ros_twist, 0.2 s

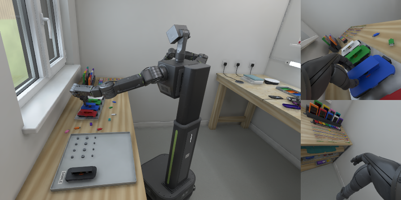R 481 -266 1083, 0 -1 -100, 100 0 0, 81, tips 13 -11 103, 20 90 104, 5 89 105, -8 34 55, -18 33 50. L 537 498 867, 2 -13 -99, -81 58 -10, 26, tips 13 -20 104, 20 -59 105, 6 -58 105, -9 -35 47, -18 -35 43. Base. Camera -742 975 1525, 67 -62 -42, -65 -76 8

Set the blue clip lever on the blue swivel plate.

right_twist: {linear: {x: 0.000, y: 0.000, z: 0.000}, angular: {x: 0.00, y: 0.00, z: 0.00}}
right_gripper: {position: 0.080}
right_thumb: {thumb_x: 0.000, thumb_y: 0.000, thumb_z: 0.000}
right_index: {index_x: 0.000, index_y: 0.000, index_z: 0.000}
right_middle: {middle_x: 0.000, middle_y: 0.000, middle_z: 0.000}
right_ring: {ring_x: 0.000, ring_y: 0.000, ring_z: 0.000}
right_little: {little_x: 0.000, little_y: 0.000, little_z: 0.000}
left_twist: {linear: {x: 0.002, y: -0.005, z: -0.004}, angular: {x: 0.06, y: 0.15, z: 0.00}}
left_gripper: {position: 0.012}
left_thumb: {thumb_x: 0.000, thumb_y: 0.000, thumb_z: 0.000}
left_index: {index_x: 0.000, index_y: 0.000, index_z: 0.000}
left_middle: {middle_x: 0.000, middle_y: 0.000, middle_z: 0.000}
left_ring: {ring_x: 0.000, ring_y: 0.000, ring_z: 0.000}
left_little: {little_x: 0.000, little_y: 0.000, little_z: 0.000}
cmd_vel: {linear: {x: 0.000, y: 0.000}, angular: {z: 0.00}}
